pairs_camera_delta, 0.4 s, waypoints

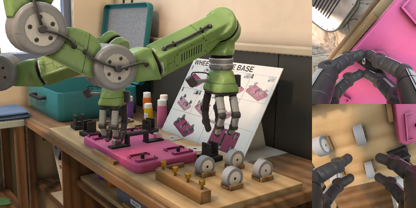R 160 61 1115, 0 98 19, -32 -18 93, 34, tips 18 -25 147, 18 25 147, -18 25 147, -18 -25 146. L -119 94 1257, 0 98 19, 30 -18 94, 0, tips 19 7 146, 18 -5 147, -18 -7 146, -18 6 146. Base. Camera 404, 0 -98 -19

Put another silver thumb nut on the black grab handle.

R: position x=+0 y=+0 z=+0 rotation rx=-0.1 ry=-0.1 rz=+0.0 grip=+1 thumb thumb_x=+0 thumb_y=+0 thumb_z=+0 index index_x=+0 index_y=+0 index_z=+0 middle middle_x=+0 middle_y=-1 middle_z=+0 ring ring_x=+0 ring_y=+0 ring_z=+0 | L: position x=+0 y=+0 z=+0 rotation rx=-0.1 ry=+53.7 rz=+10.4 thumb thumb_x=+0 thumb_y=-3 thumb_z=-1 index index_x=+0 index_y=+5 index_z=-2 middle middle_x=+0 middle_y=+5 middle_z=-2 ring ring_x=+0 ring_y=-4 ring_z=-2 | base forward=+0 left=+0 turn_left=+0.0
